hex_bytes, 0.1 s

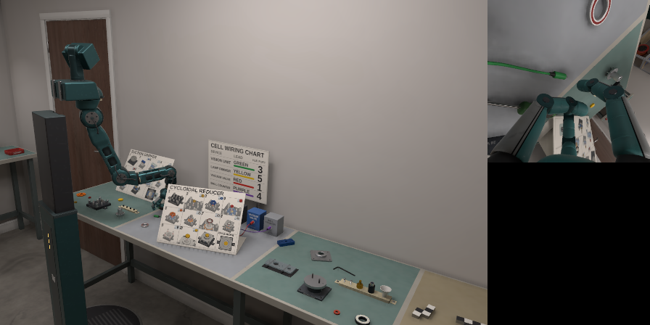R -469 885 2078, -57 81 16, -78 -59 21, 30, tips 0 22 125, 21 12 153, -21 12 152. Base. Camera 1805, 1 28 96, 100 -3 0

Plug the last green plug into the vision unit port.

8007AC8627FE7F5812CC0800800800800800800800800800800800800
